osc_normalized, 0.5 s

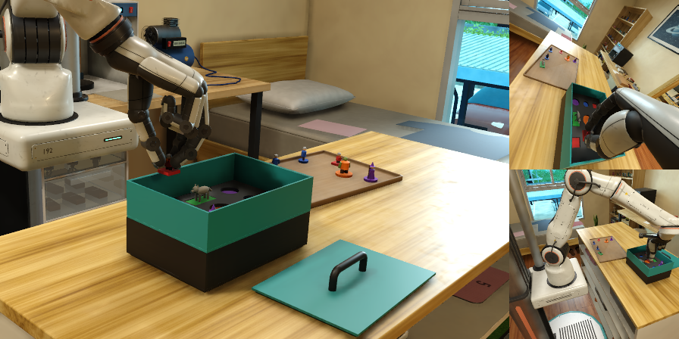R 589 -79 1023, 2 4 -100, 47 88 4, 5, tips 22 51 177, 33 78 178, 9 76 178, -15 61 80, -31 59 72. Base. Camera 1320 -712 1314, -63 72 -31, 74 67 6

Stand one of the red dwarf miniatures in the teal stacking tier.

[0.004, 0.000, -0.300, -0.001, 0.002, -0.014, 1.00, 0.000, 0.000, 0.000, 0.000, 0.000, 0.000, 0.000, 0.000, 0.000, 0.000, 0.000, 0.000, 0.000, 0.000, 0.000, 0.000, 0.000, 0.000]
